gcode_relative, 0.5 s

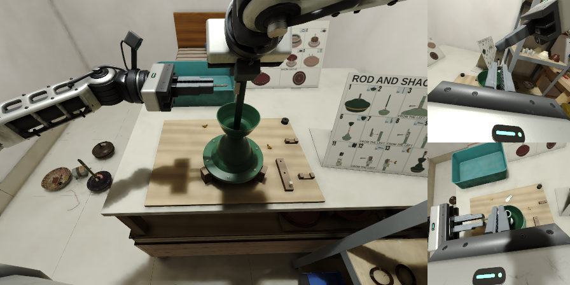R 457 17 349, 70 13 -71, 18 -98 1, 2. L 445 72 314, 17 -99 -1, -99 -17 0, 9. Base. Head 8 49. Camera 117 11 514, 65 10 -75, 15 -99 0

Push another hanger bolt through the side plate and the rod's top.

T1 G91 G1 X0.6 Y-4.8 Z0.0 A0.0 B0.0 C0.0 S0.0
T2 G91 G1 X3.6 Y-15.4 Z0.3 A0.8 B0.2 C-1.5 S0.3
